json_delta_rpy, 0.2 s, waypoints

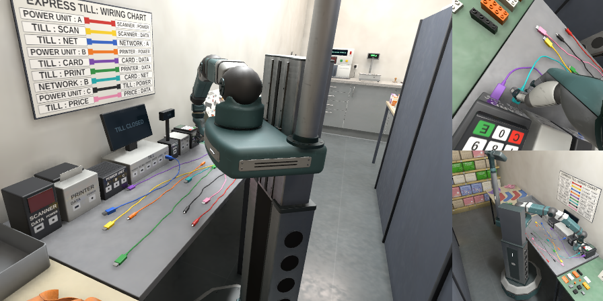R 88 -652 846, 38 -34 -86, -52 70 -50, 0, tips 49 48 117, 21 46 119, 5 37 70. Base. Camera 291 746 1343, -24 -90 -36, -97 24 5

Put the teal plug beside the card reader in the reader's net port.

{"arm": {"position": {"x": 1.7, "y": -3.3, "z": -1.1}, "thumb": {"thumb_x": -9.2, "thumb_y": 0.2, "thumb_z": 2.5}, "index": {"index_x": -0.3, "index_y": -4.0, "index_z": -2.2}, "middle": {"middle_x": 0.3, "middle_y": 0.7, "middle_z": 0.5}}}
